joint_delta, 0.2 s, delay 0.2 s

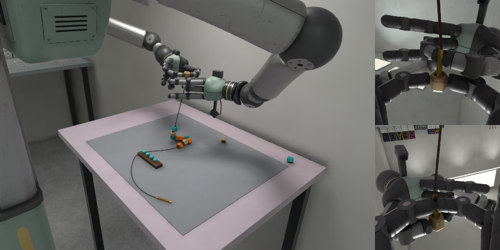R joints 64 43 -105 88 -2 60 -38, 440 -2 223, -33 95 0, -95 -33 1, 0, tips 0 -12 129, 23 84 143, 0 6 131, -23 78 145. L joints 59 44 -87 94 -26 52 -44, 441 -11 249, -32 -94 -8, 95 -31 -8, 17, tips 0 20 128, 23 -81 144, 0 -15 131, -23 -79 144. Torso joints 889. Base. Camera -137 -668 487, 60 67 -43, 75 -66 2

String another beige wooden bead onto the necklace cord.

Rt500505497i500506497m500492495r500500500 L499499499500500499498486t500499500i500500500m500501500r500500500 B500500500
